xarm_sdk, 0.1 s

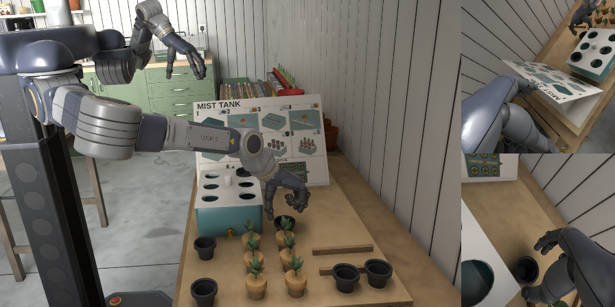R 575 -197 82, 0 0 -100, 90 44 0, 64, tips 15 7 125, 24 86 125, 6 87 125, -10 41 66, -21 40 60. L 300 226 361, 0 0 -100, -92 40 0, 96, tips 15 12 123, 21 -106 124, 4 -106 125, -13 -107 122, -28 -104 102. Base. Camera 477 -1002 560, -3 93 -37, 100 1 -6
right.set_servo_cartesian([574.7, -197.4, 81.7, -179.8, 0.0, 116.2])
right.set_gripper_position(570)
right.move_thumb(15.0, 7.1, 124.5)
right.move_index(24.1, 86.3, 125.4)
right.move_middle(6.5, 86.6, 124.9)
right.move_ring(-9.6, 40.6, 66.0)
right.move_little(-21.0, 39.6, 59.6)
left.set_servo_cartesian([299.7, 225.9, 360.6, 180.0, -0.1, -113.3])
left.set_gripper_position(850)
left.move_thumb(15.0, 12.0, 123.1)
left.move_index(21.1, -105.7, 124.2)
left.move_middle(4.0, -106.2, 125.3)
left.move_ring(-12.5, -106.9, 121.5)
left.move_little(-28.1, -104.4, 102.2)
base.move(0.0, 0.0, 0.0)

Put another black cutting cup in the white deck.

right.set_servo_cartesian([575.0, -196.5, 61.1, -179.6, -0.2, 116.4])
right.set_gripper_position(522)
right.move_thumb(15.0, 11.1, 124.5)
right.move_index(24.1, 82.3, 125.4)
right.move_middle(6.5, 82.6, 124.9)
right.move_little(-21.3, 39.6, 59.3)
left.set_servo_cartesian([300.1, 225.8, 360.5, 179.9, -0.2, -113.3])
base.move(0.0, -0.1, 0.0)
